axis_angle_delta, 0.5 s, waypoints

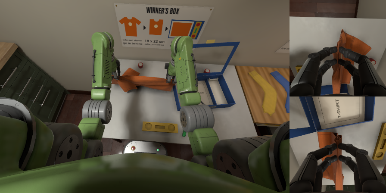R 527 -127 173, 0 0 -100, -100 1 0, 0, tips 18 -8 144, 18 8 144, -18 9 144, -18 -8 144. L 529 220 173, 0 0 -100, 100 -1 0, 1, tips 19 9 145, 18 -8 145, -18 -8 145, -18 8 145. Base. Camera 96 5 789, 44 3 -90, 7 -100 0

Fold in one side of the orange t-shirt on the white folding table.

right position: 0.6 0.0 0.6; rotation: -0.11 -0.98 -0.14 0.1; thumb: 0.0 2.8 -1.9; index: 0.0 -3.9 -2.8; middle: 0.0 -3.9 -2.9; ring: 0.0 3.9 -2.9
left position: 0.6 0.0 0.6; rotation: 0.02 -1.00 0.01 0.4; gripper: 0.0; thumb: 0.0 -2.9 -1.9; index: 0.0 4.0 -3.0; middle: 0.0 4.0 -3.0; ring: 0.0 -4.0 -2.9
base: 0.0 0.0 0.0
